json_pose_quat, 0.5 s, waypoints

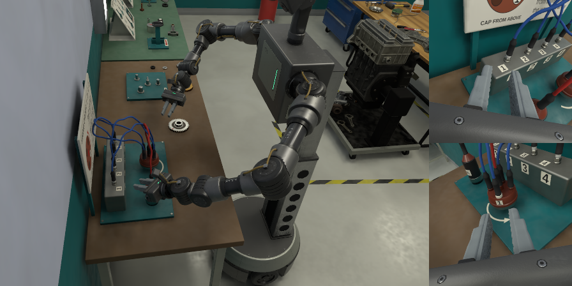R 535 -181 195, 48 78 -40, 85 -52 0, 23. L 688 303 242, 69 -61 -40, -66 -75 0, 23. Base. Camera 693 1225 1251, -21 -72 -66, -97 21 8
{"right": {"position": [0.535, -0.181, 0.195], "rotation": [0.268, -0.728, -0.410, -0.479], "gripper": 0.023}, "left": {"position": [0.688, 0.303, 0.242], "rotation": [0.195, 0.782, -0.294, 0.513], "gripper": 0.023}, "base": [0.000, 0.000, 0.000]}

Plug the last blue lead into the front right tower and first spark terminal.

{"done": true}
